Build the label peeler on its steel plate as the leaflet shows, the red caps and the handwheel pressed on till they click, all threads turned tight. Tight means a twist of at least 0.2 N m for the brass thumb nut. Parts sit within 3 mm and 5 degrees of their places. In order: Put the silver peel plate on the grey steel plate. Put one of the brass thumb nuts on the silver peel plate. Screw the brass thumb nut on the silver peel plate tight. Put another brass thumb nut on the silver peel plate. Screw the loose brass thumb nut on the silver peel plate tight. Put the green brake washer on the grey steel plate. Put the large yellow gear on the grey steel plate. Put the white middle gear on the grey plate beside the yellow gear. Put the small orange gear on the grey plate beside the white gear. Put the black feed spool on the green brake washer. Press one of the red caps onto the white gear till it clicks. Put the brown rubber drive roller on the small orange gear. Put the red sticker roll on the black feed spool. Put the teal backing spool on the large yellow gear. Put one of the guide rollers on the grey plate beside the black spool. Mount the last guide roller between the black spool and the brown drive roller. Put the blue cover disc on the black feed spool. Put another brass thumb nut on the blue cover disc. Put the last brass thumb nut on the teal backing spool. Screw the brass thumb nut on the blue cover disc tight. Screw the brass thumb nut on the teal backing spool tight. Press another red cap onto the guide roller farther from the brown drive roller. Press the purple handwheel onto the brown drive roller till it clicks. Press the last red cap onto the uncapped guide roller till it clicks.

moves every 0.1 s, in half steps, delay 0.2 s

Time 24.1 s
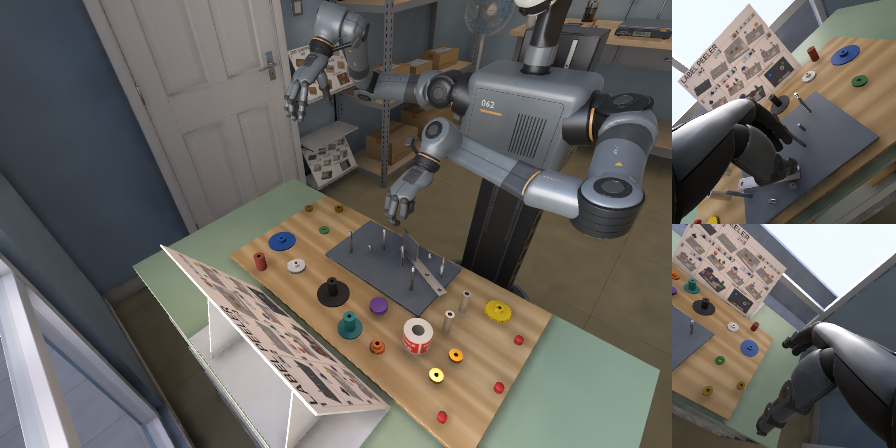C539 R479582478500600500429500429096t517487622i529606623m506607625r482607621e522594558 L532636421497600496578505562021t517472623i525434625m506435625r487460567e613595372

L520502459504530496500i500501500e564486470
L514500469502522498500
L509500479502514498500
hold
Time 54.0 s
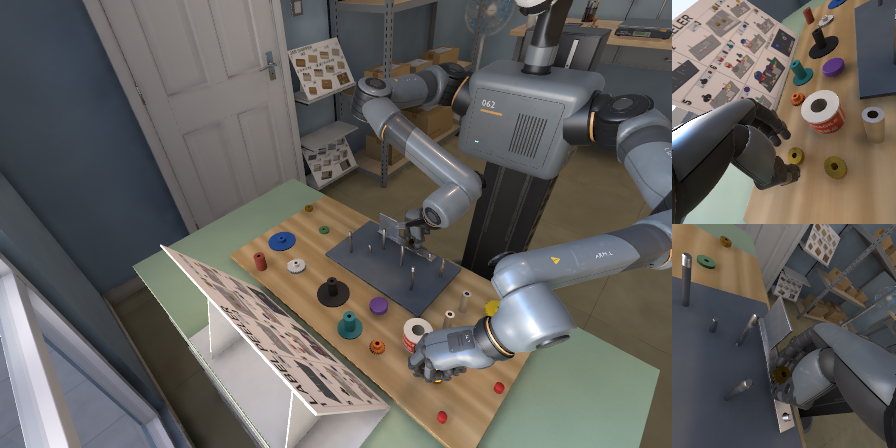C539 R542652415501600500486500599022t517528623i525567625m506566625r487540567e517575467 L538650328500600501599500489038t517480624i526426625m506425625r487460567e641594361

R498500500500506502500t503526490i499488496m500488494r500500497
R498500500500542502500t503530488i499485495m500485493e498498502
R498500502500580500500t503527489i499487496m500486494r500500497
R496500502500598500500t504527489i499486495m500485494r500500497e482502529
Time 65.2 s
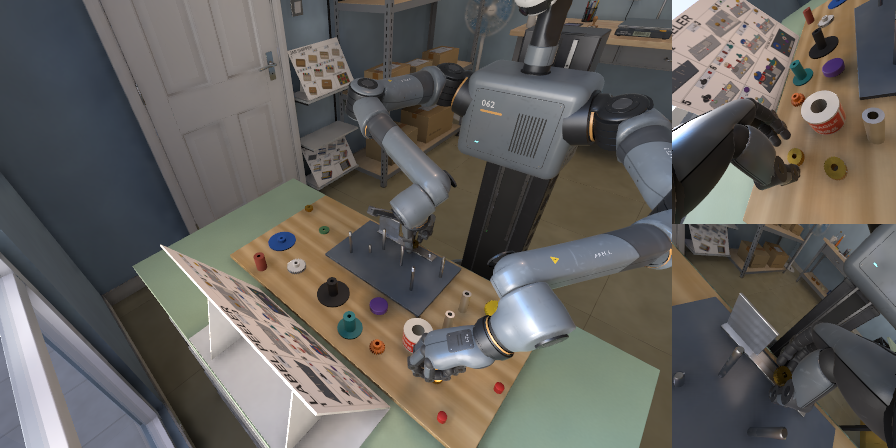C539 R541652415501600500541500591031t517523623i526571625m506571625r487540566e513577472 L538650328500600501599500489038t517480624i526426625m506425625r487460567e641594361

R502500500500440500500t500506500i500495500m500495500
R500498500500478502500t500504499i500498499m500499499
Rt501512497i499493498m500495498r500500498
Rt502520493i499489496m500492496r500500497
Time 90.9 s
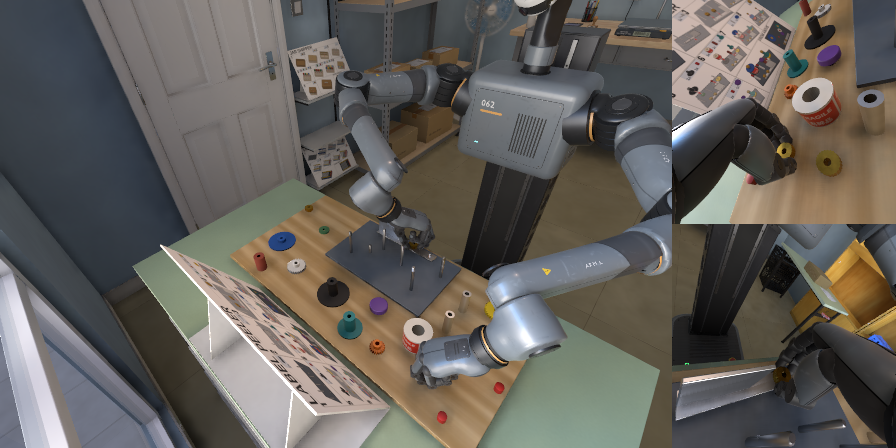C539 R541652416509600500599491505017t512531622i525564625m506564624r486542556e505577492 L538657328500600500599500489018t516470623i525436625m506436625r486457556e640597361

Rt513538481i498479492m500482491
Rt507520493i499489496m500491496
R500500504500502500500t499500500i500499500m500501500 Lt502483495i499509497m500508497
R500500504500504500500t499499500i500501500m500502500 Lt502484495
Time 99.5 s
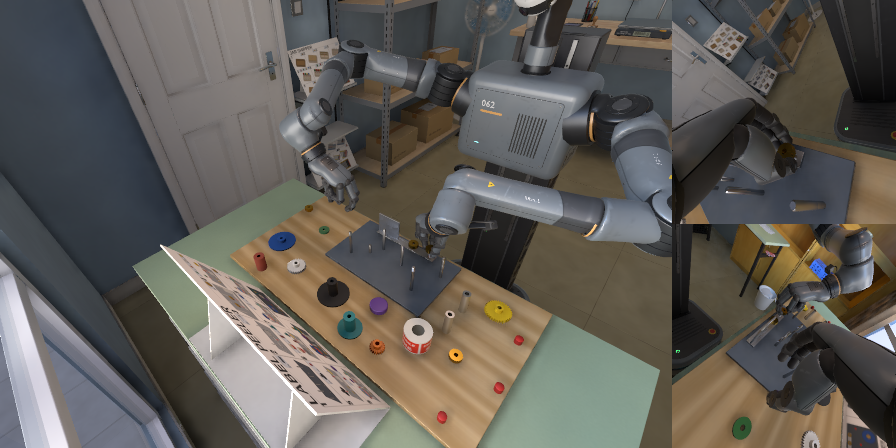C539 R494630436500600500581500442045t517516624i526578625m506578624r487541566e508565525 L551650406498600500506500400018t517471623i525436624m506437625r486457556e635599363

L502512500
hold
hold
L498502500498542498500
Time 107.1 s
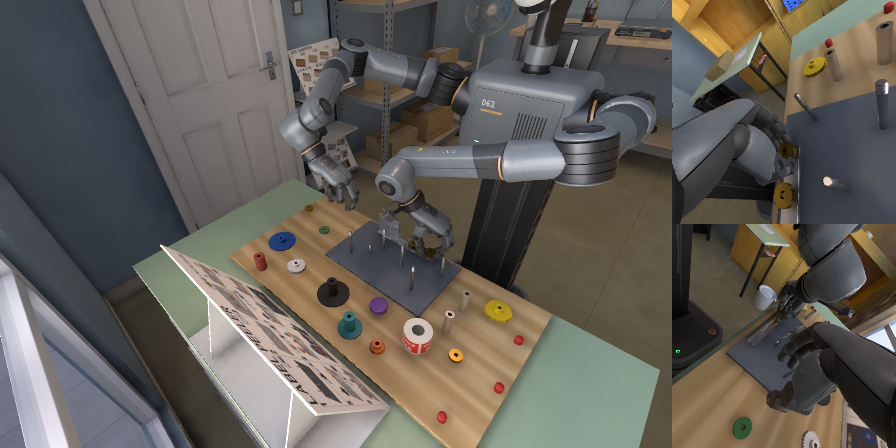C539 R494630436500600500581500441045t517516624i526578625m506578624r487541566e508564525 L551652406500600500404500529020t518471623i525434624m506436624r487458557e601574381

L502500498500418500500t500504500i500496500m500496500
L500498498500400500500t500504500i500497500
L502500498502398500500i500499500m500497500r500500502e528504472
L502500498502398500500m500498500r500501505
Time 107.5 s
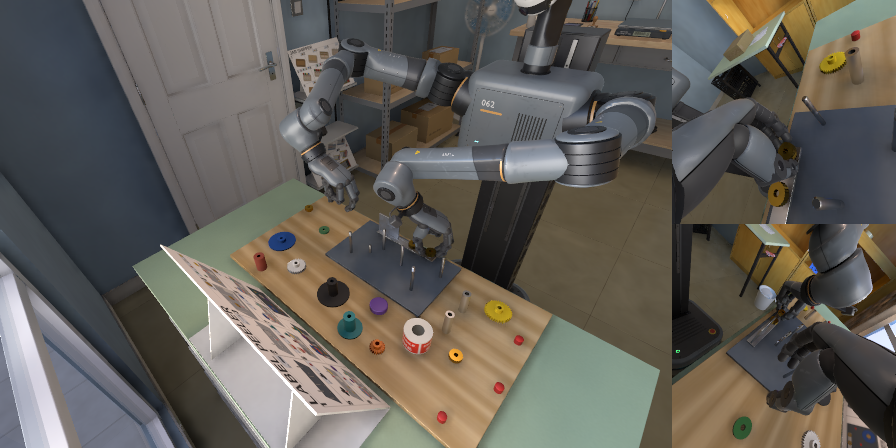C539 R494630436500600500581500441045t517516624i526578625m506578624r487541566e508564525 L551652406500600500400500498025t517474623i526431624m506433624r487459558e602575380

L502498498500396500500r500501506
L502500500500396500500t499500500i500499500r500500506e560490458
L502500498500396500500t499498500i500502500m500502500r500500504
L502498498502396502500t499495500i500504500m500505500r500500503e576474461
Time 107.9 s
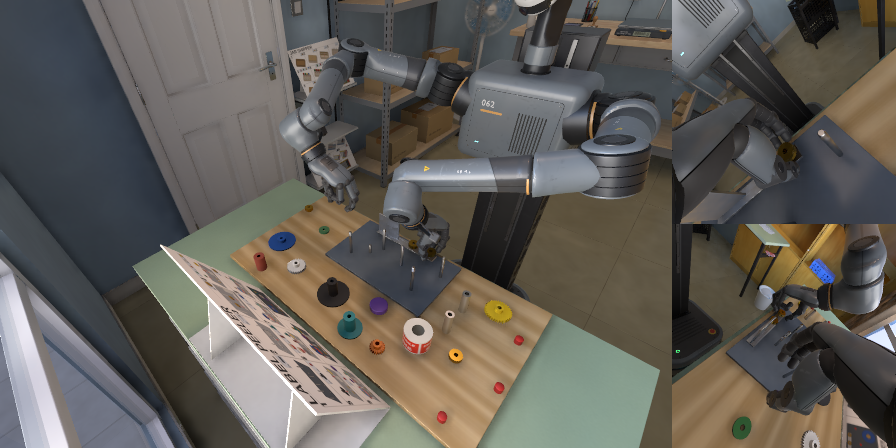C539 R494630436500600500581500442045t517516624i526578625m506578624r487541566e508564525 L551652406500600500429500429031t517477623i526430624m506430624r487460562e610576373

L502498500502404502500
L502498500502440502500t500496500i500504500m500505500
L500498500502478502500t500497500i500504500m500504500
L500500500t500501500i500501500m500501500
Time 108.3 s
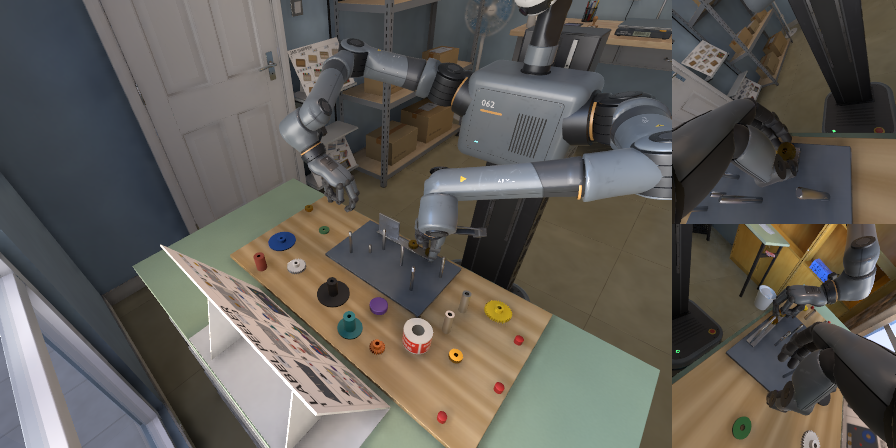C539 R494630436500600500581500442045t517516624i526578625m506578624r487541566e508564525 L551652406501600500497500400024t516474623i525433625m506433624r487460567e625571366

Lt502487496i500506498m500506497r500500498
L500500500500506500500t503476492i499511496m500511495r500500497
L500500500500542500500t502478493i499510497m500510496
L498500500500580500500i499511497r500500497e439526524
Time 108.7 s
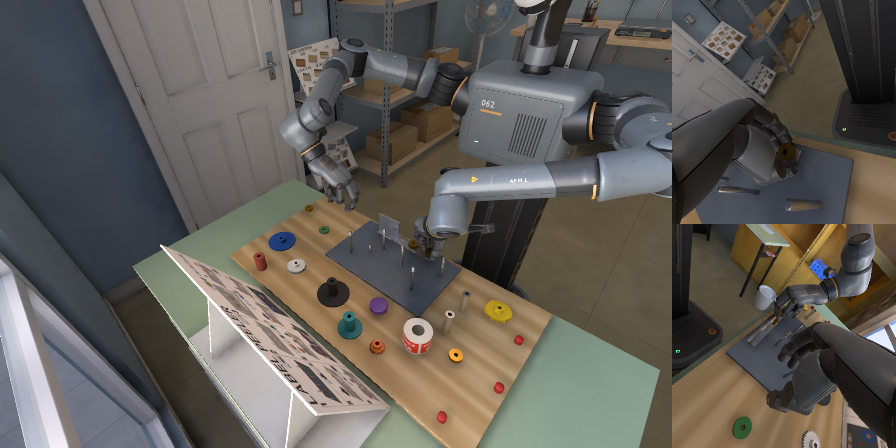C539 R494630436500600500581500442045t517516624i526578625m506578624r487541566e508564525 L551652406500600500506500400021t517472623i525435625m506435624r487460567e628570364

L498500502500598500500t502479493m500510496r500500497e424522535
L498500502498602500500t503477492i499513496m500512495
L500500502498604500500t503475491r500500497e429510544
L500500502498604500500t503474491i499514496m500513495r500500497
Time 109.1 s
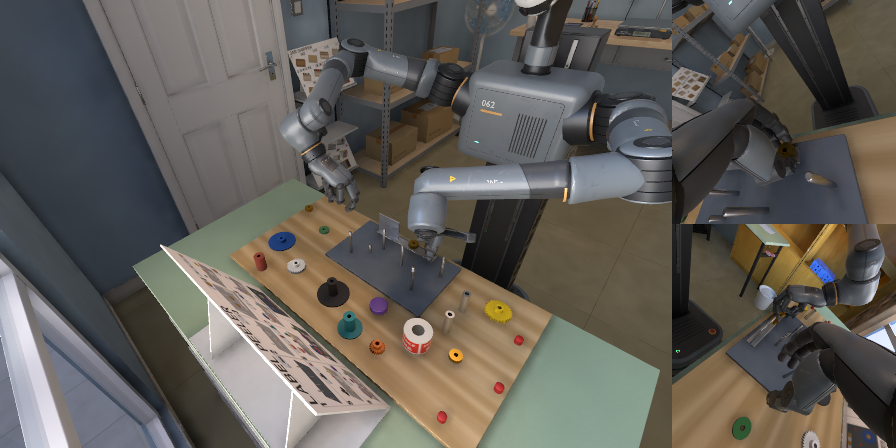C539 R494630436500600500581500441045t517516624i526578625m506578624r487541566e508564525 L551652405500600501458501409018t517470623i525435624m506436624r487460563e617575369

L500500502498602500500t503476491i499513496m500511495e450500539
L500500502498602500500t502477492i499512496m500511496r500499498
L500500502498604500500t502479493i499511496m500510496r500499498e470492528
L500500502498596500500t501485496i499508498m500507498
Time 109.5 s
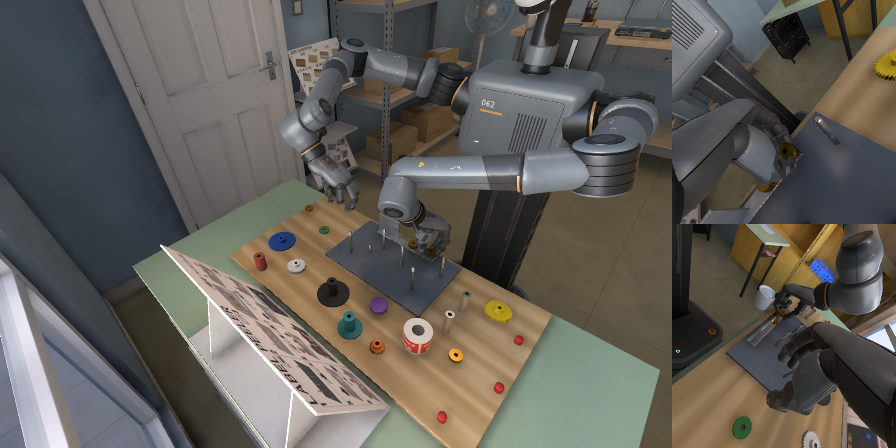C539 R494630436500600500581500441045t517516624i526578625m506578624r487541566e508564525 L551652406500600501407500464017t517470623i525436624m506437624r487460559e605576377

L500500502498560500500t501495499i500503500m500503499r500501500
L500500502498524500500t500501500i500499500m500499500r500501501
L500500500500506500500t500501500i500499500
L500500500500494500500t500501500i500498500m500498500r500500501
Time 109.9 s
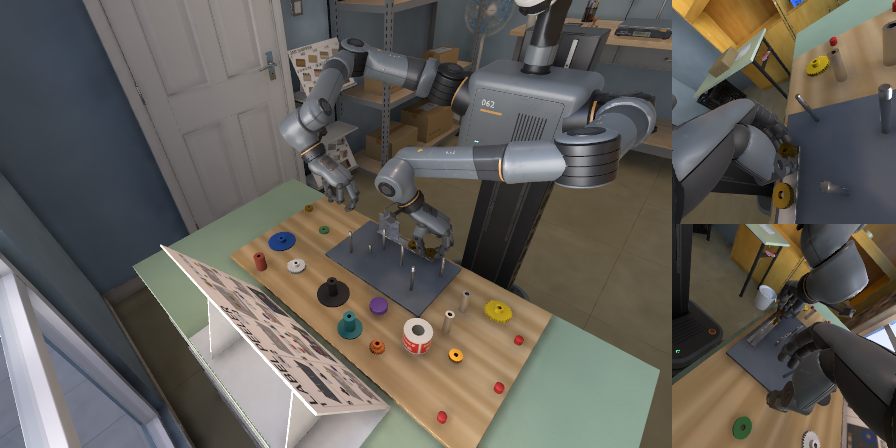C539 R494630436500600500581500442045t517516624i526578625m506578624r487541566e508564525 L551652406500600501404500526019t517471623i525435625m506436624r487459558e601575381

L500500500500456500500t500502500i500498500m500498500e502502498
L502500500500418500500t500504500i500496500m500495500r500500502
L502500498500400500500t500504500i500496500r500500504e519504481
L502500498500398500500r500500505
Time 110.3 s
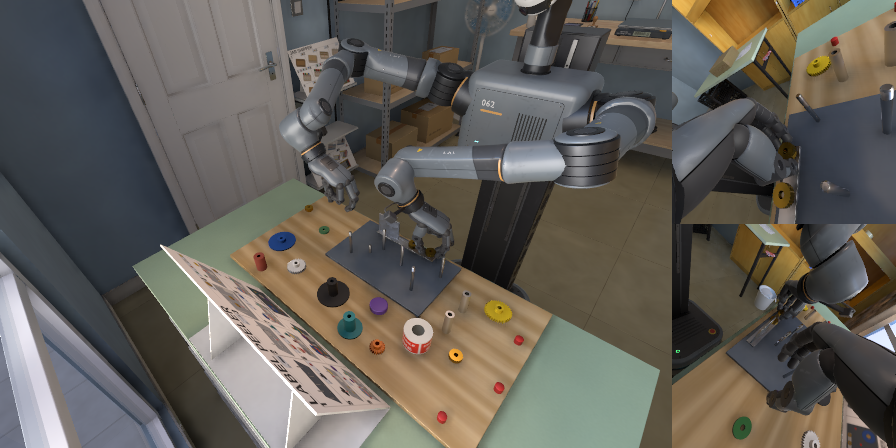C539 R494630436500600500581500442045t517516624i526578625m506578624r487541566e508564525 L551652406500600500401500516023t517473623i525433625m506434624r487460559e601575381

L502500498500398500500i500499500r500500505
L502500498500396500500r500500504e554498459
L502500498502396502500
L500498498502398502500t500497500i500503500m500503500r500500502e572484458
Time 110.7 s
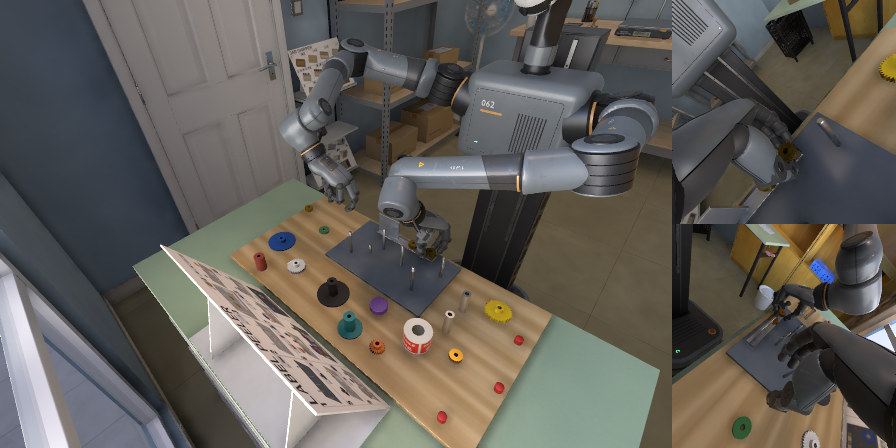C539 R494630436500600500581500442045t517516624i526578625m506578624r487541566e508564525 L551652406500600500417500444031t517477623i526429625m506430624r487460564e607577375

L502498500500398500500t500495500i499506500m500505500
L502498500500404500500e574472470
L502500500502440502500t500496500i499506500m500505500
L502498500502478502500t500497500i500501500
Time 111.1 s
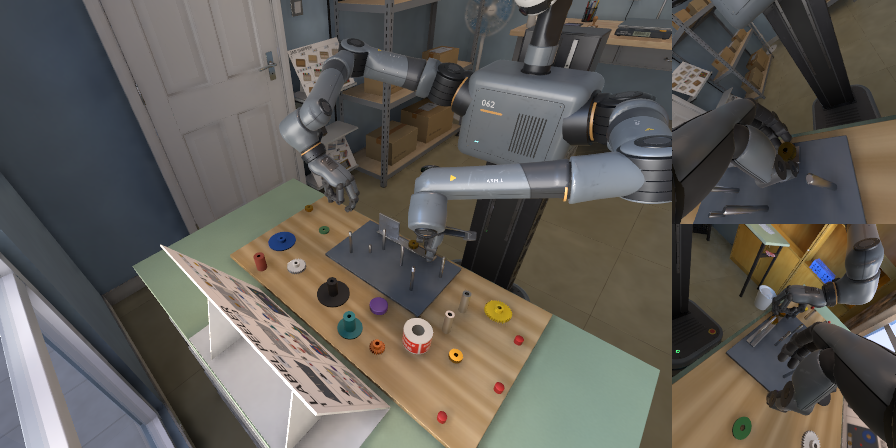C539 R494630436500600500581500442045t517516624i526578625m506578624r487541566e508564525 L551652406501600499480499402026t517475623i525431625m506432625r487460567e621573367

L500500500t501488497i499508498m500506498r500500499
Lt503474491i499514495m500512494r500500497
Lt504471489i499516495m500513494
Lt502480493i499511496m500509496r500500497
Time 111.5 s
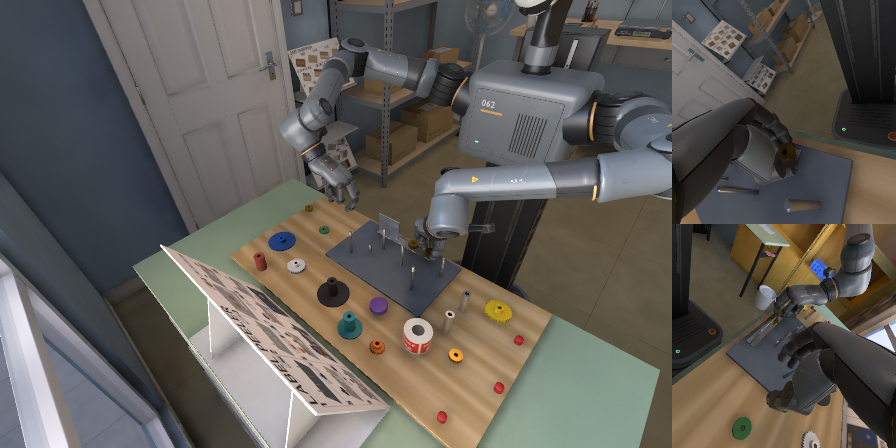C539 R494630436500600500581500442045t517516624i526578625m506578624r487541566e508564525 L551652406501600500507500400021t516472624i525435625m506435625r487460567e628571364

L500498500500522500500t502486496i499508498m500506498r500500497
L498500500500564500500t502487497r500500497e451516519
L498500500500592500500t502488497i499507498m500505498r500500497
L498500502500600500500r500500497e424518539
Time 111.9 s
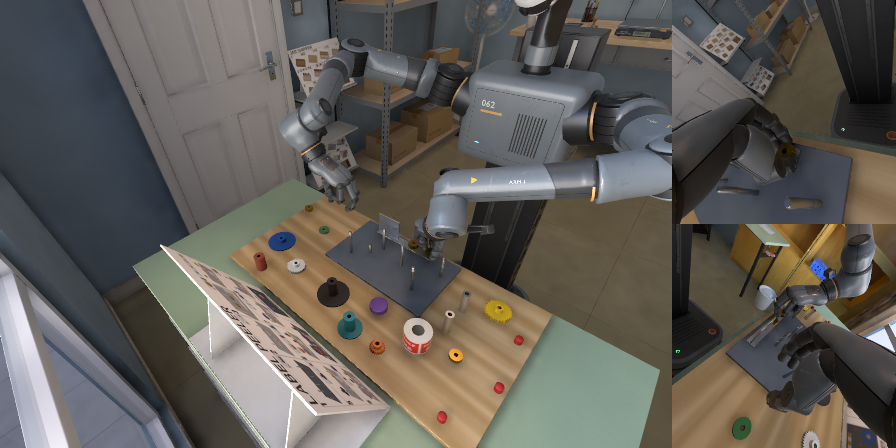C539 R495630436500600500581500442045t517516624i526578625m506578624r487541566e508564525 L551652406500600500500500400018t517470623i525435625m506436624r487460563e627572365

L500500502498602500500t501487496i499509497
L500500502498604500500t500486495m500506497r500499497e436508544
L500500502498604500500t500485495
L500500502498602500500t500484495i499509497e456496537
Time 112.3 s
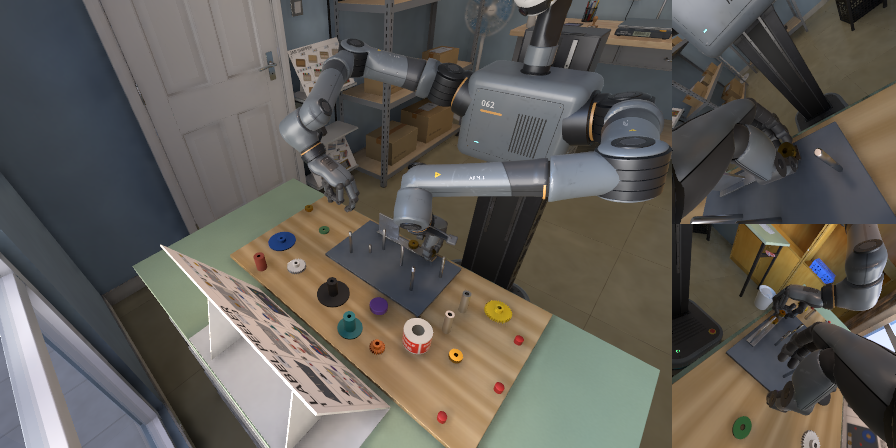C539 R494630436500600500581500441045t517516624i526578625m506578624r487541566e508564525 L551652406500600501434500425019t518471623i525435625m506436624r487460559e612576372

L500498502498602500500t501481494i499511497m500508497r500499499
L500498502498602500500t501479493i499513496m500509497
L500498502498580500500t500489497i500506498m500505498e489490513
L500498500498542500500t500501500i500500499m500500499r500501500
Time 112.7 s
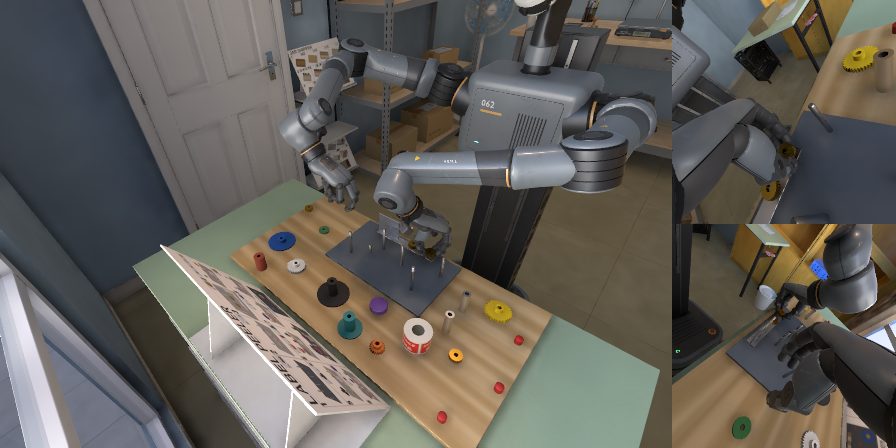C539 R494630436500600500581500442045t517516624i526578625m506578624r487541566e508564525 L551653406500600501400500492018t518471623i525435625m506436624r487459557e603576380

Li500499500m500499500
L502500500500502500500t500502500i500499500m500498500
L502500500500476500500t500502500i500498500m500498500
L500500500500436500500t500503500i500497500m500497500e506506494
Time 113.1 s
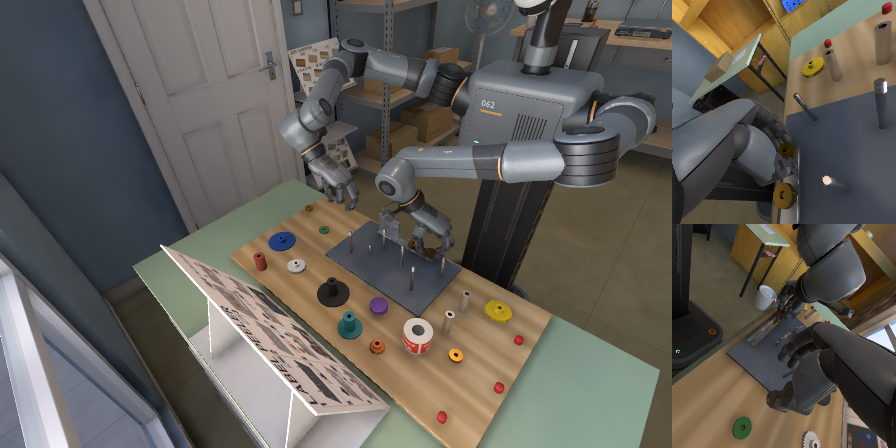C539 R494630436500600500581500442045t517516624i526578625m506578624r487541566e508564525 L551652406500600500404500529021t518472623i525434624m506435624r487459557e601575381

L500500498500408500500t500503500i500497500
L502500498500398500500t500502500m500498500r500500501e527510474
L502500498500396500500i500499500m500498500r500500505e538502468
L502498498500396500500t499501500i500499500r500500507
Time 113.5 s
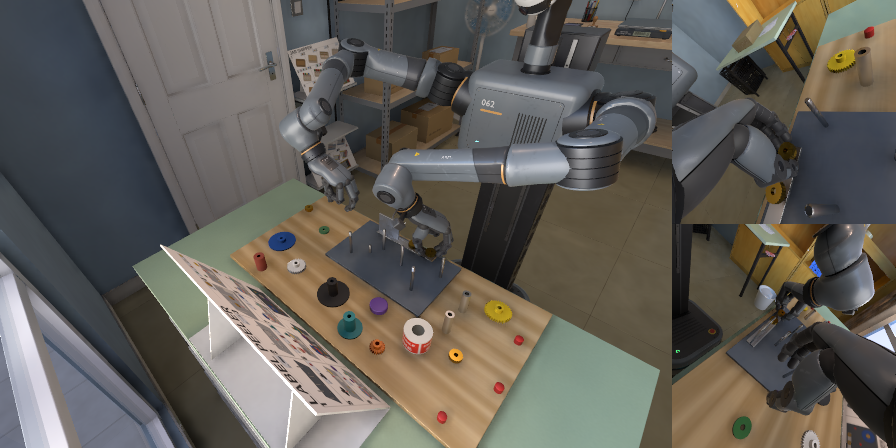C539 R494630436500600499581500441045t517516624i526578625m506578624r487541566e508563525 L550652406500600500401500489027t518475623i526431625m506432624r487459557e602576380

L502500498502398500500m500498500r500500507e558494459
L502500500502398502500r500500505
L502498500500396502500t500496500i500505500m500504500r500500503e574478460
L502500500500396500500
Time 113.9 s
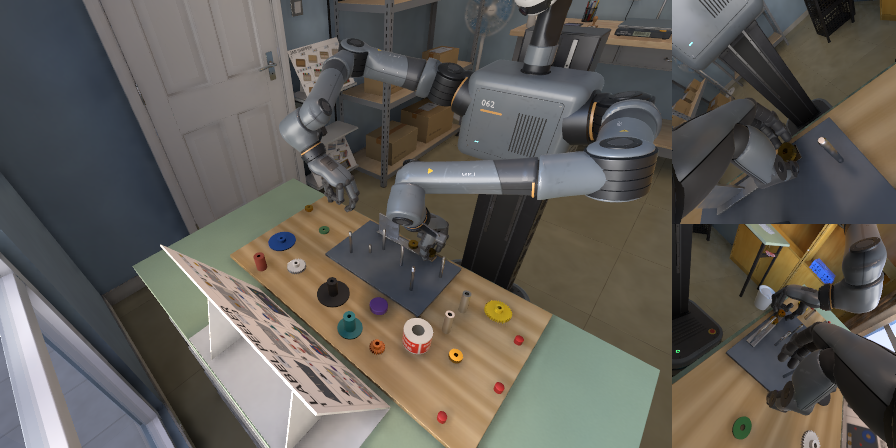C539 R494630436500600500581500442045t517516624i526578625m506578624r487541566e508564525 L551653406501600500436500423030t517476623i526430625m506430624r487460563e612576372

L502498500502420500500m500504501r500500501
L502498500502462502500t500497501i500504500m500504501
L500500500502490502500t500495499i500503499m500502499
Lt502480494i499510497m500509496r500500498
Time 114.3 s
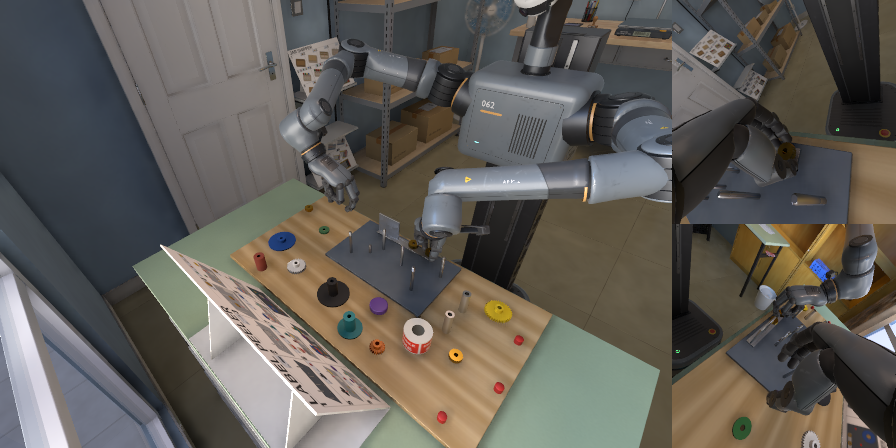C539 R495630436500600500581500442045t517516624i526578625m506578624r487541566e508564525 L551652406501600500502500400023t517473623i525434625m506434624r487460566e627572365

Lt504467486i499517494m500514493r500500497
Lt503469487
L500500502500508500500m500513495r500500497e492492504
L500500502498542500500t503473489r500500497e467508512
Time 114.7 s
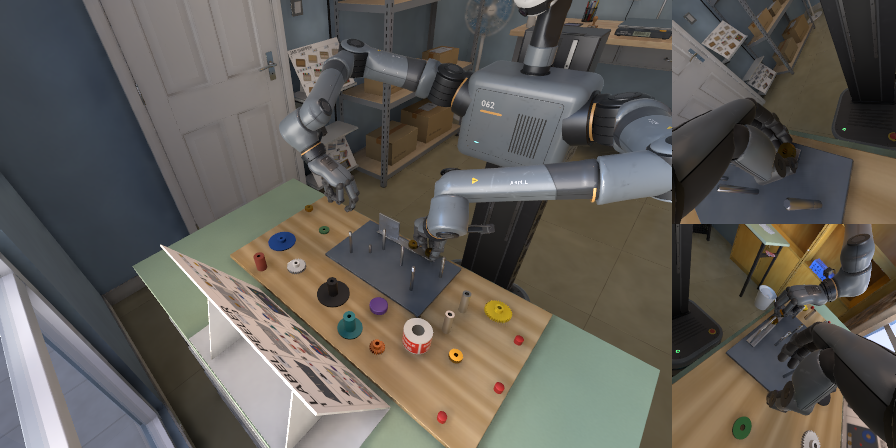C539 R494630436500600500581500442045t517516624i526578625m506578624r487541566e508564525 L551652406500600501507501400018t517470623i525435624m506436623r487460565e628572364

L498500502498580500500t503475490i499515495m500512495e439522524
L498500502500600500500t503477492i499514496m500511496r500500497
L498500502500604500500t503480493i499512497m500509497e428518540
L500500502500602500500t502482494i499511497m500508497r500500497
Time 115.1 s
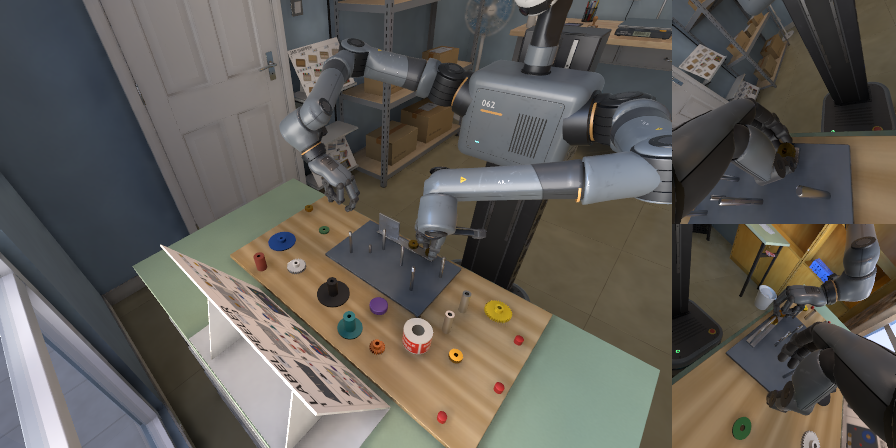C539 R495630436500600500581500441045t517516624i526578625m506578624r487541566e508564525 L551652405500600500476500403017t516470623i525436624m506436624r487459562e621574367

L500500502498602500500t502484495i499510497m500507497r500499497e440506542
L500500502498604500500t501485496i499509497m500506498
L500500502498604500500t501486496m500505498e462492534
L500500502498604500500i499508498r500499499
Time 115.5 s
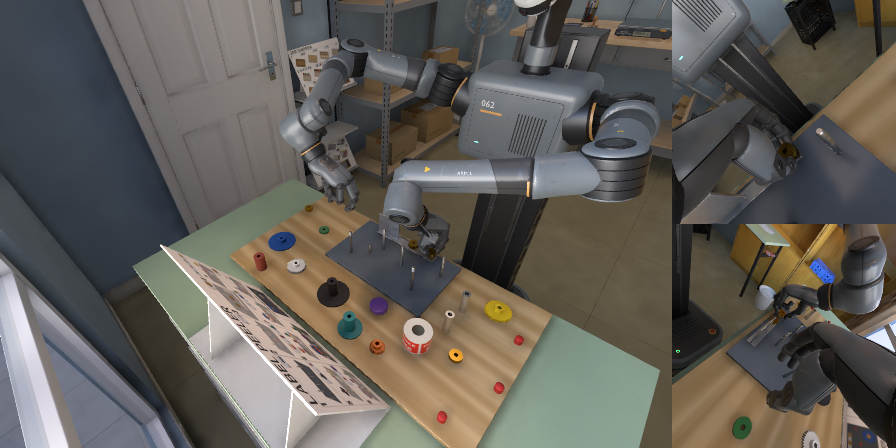C539 R494630436500600500581500441045t517516624i526578625m506578624r487541566e508564525 L551652406500600501416500446018t517470623i525435625m506437624r487459558e608577375

L500500502498596498500t501489497i500506499m500504499
L500500502498562498500t500496499i500502499m500501499e491492511
L500500500500524500500t500501500i500500499m500499500r500501501
Lt500502500i500499500m500499500
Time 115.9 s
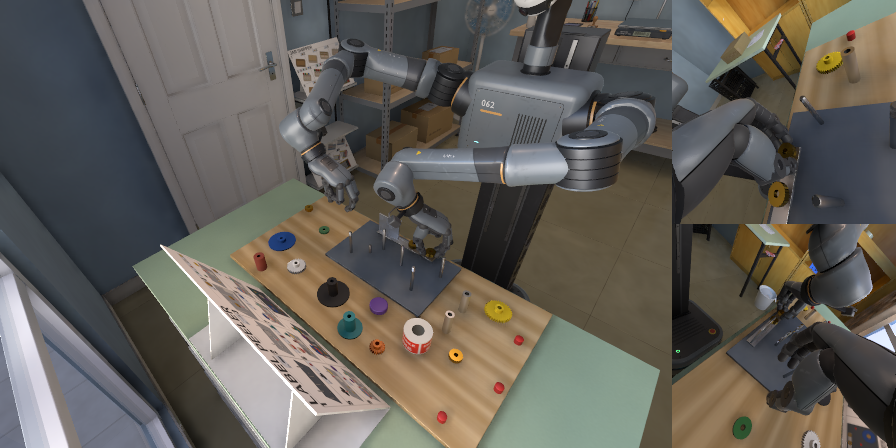C539 R494630436500600500581500442045t517516624i526578625m506578624r487541566e508564525 L551652406500600501402500519018t517471623i525435625m506436624r487458557e602576381

L500500500500494500500t500502500i500499500m500498500
L500500500498458500500t500502500i500498500m500498500
L500500500498418500500t500504500i500496500m500496500e511508489
L502500498500400500500i500496500
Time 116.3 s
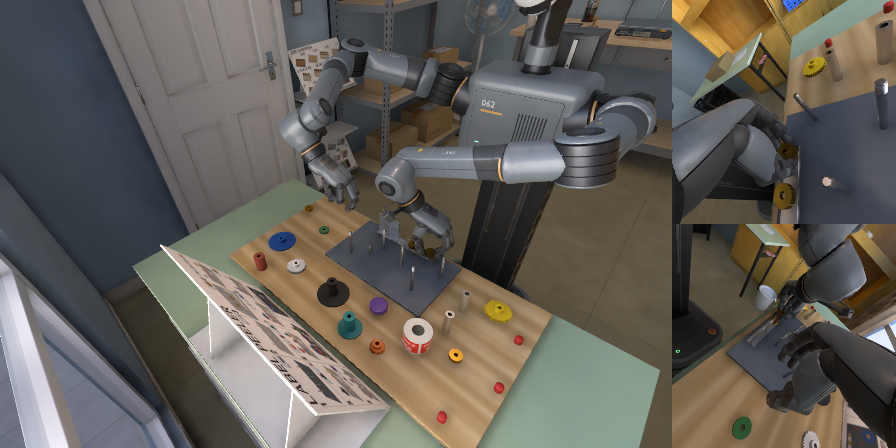C539 R494630436500600500581500441045t517516624i526578625m506578624r487541566e508564525 L551652406501600501404500527022t517473623i525433625m506435624r487459557e601575381

L502500498502398502500e532502470
L502500498502396502500i500499500m500498500r500501504
L502498498500396500500r500501505e552494461
L502500500500398500500r500500507
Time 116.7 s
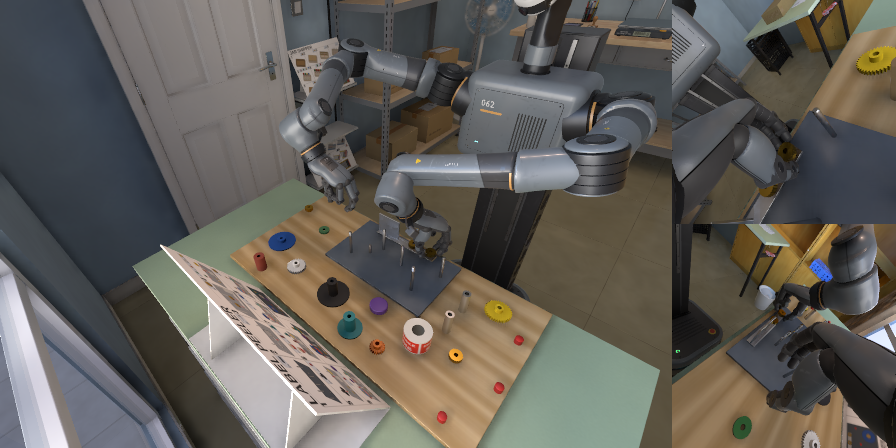C539 R494630436500600500581500441045t517516624i526578625m506578624r487541566e508564525 L551653406500600500408500461030t517477623i526429625m506431624r487459558e605577377

L500498500502398500500t500498500i500502500m500502500r500500506e572488458
L502498498502396502500t500496500i500505500m500504500e576476461
L504500498502404502500
L504500500502440500500t500496500i500505500m500504500
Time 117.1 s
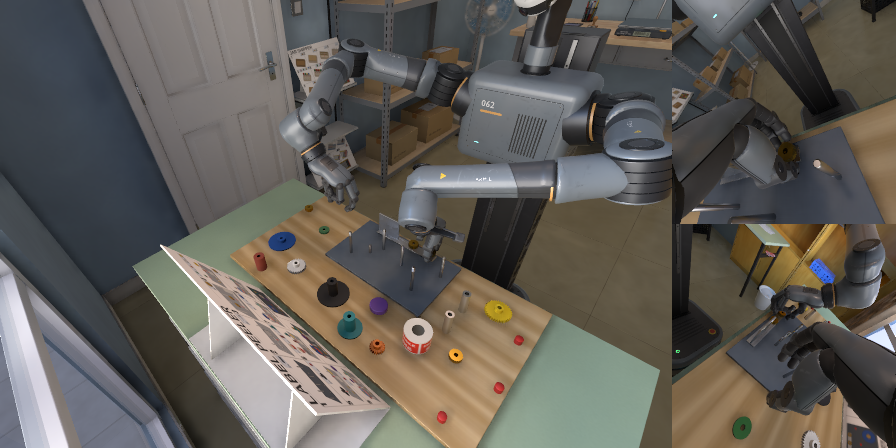C539 R494630436500600500581499441045t517516624i526578625m506578624r487541566e508564525 L551653406500600499461500408030t517477623i526430625m506430624r487460564e618575369

L500498500502478500500t500497500i500499500m500504500
L498500500t500497500i500499500m500499500
Lt501488497i499508498m500506498r500500499
Lt502474491i499515496m500512495r500500497
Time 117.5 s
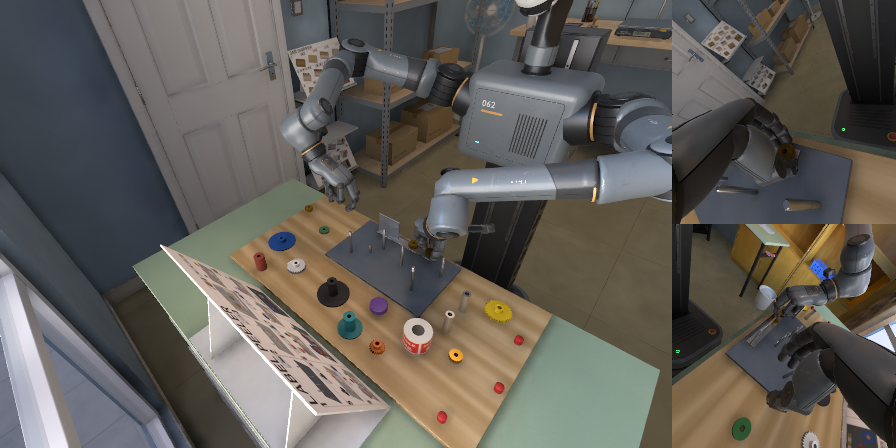C539 R495629436500600500581500442045t517516624i526578625m506578624r487541566e508564525 L551652406501600500507500400022t517473623i525434625m506434625r487460566e628572364

Lt502478492i499513496m500511496
L500500502498524500500t502478492i499513496r500500497
L500500502498564500500t502480493i499512496m500508496r500500497e451514519
L500500500500592500500t502481494i499511497m500507497
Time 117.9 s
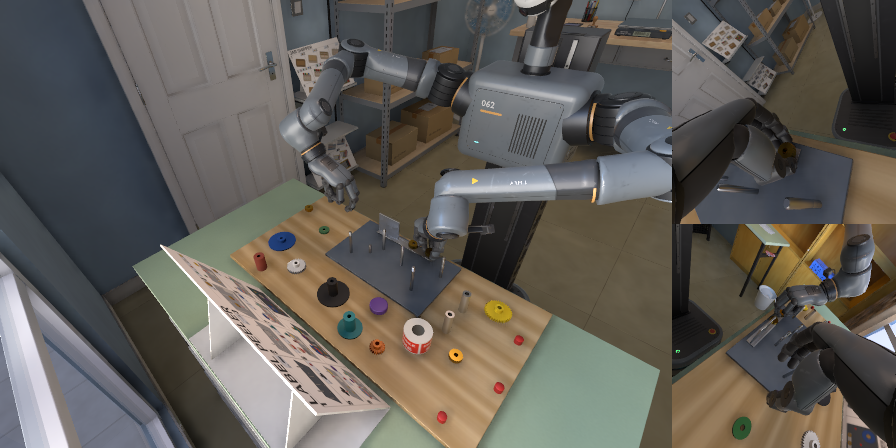C539 R494630436500600500581500442045t517516624i526578625m506578624r487541566e508564525 L551653405500600501507501400018t517470623i525435625m506436624r487460564e628572364

L500500500500602500500t503480493m500508496r500500497e426522536
L500500502500602500500t503478492i499512496r500500497
L500500502500602500500e436506544
R502500500 L502500500498602500500i499513496r500499498
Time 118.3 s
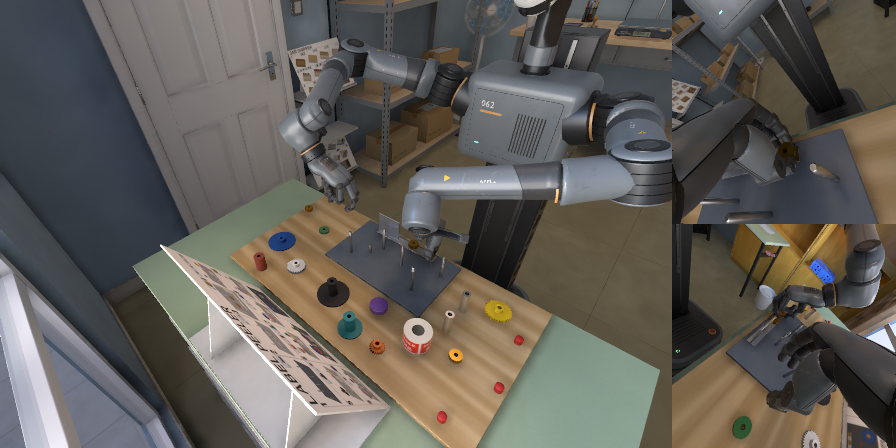C539 R494630436500600500581500441045t517516624i526578625m506578624r487541566e508564525 L551653406500600500449500414018t517470623i525435625m506436624r487460561e615576370

L502498500498602500500e458498535
L500498502498602500500
L500500502498602500500t502479493r500499499e477486523
L502498500498580500500t501489497i499507498m500504498
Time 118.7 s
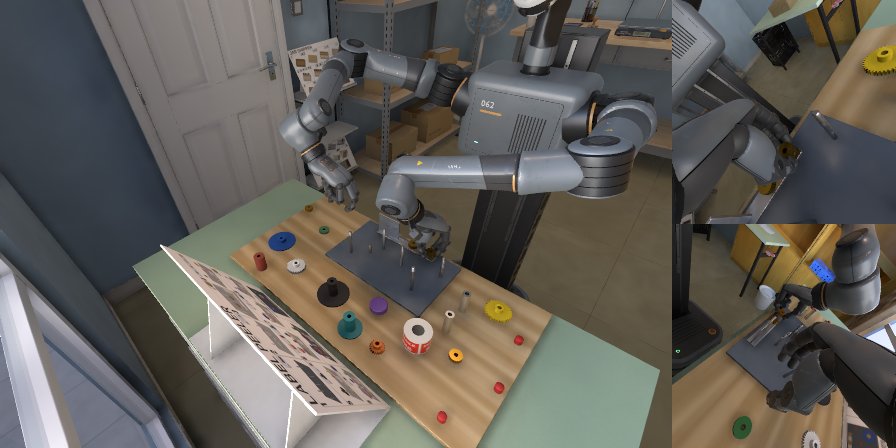C539 R494630436500600500581500441045t517516624i526578625m506578624r487541566e508564525 L551653406500600501404500473018t517470623i525435624m506436623r487459558e604577378

L502498500498540500500t500501500i500501500m500501500r500501500
L500500500498512500500i500499500m500499500r500501501
Lt500501500i500498500m500498500
L500500498500476500500t500501500i500498500m500497500
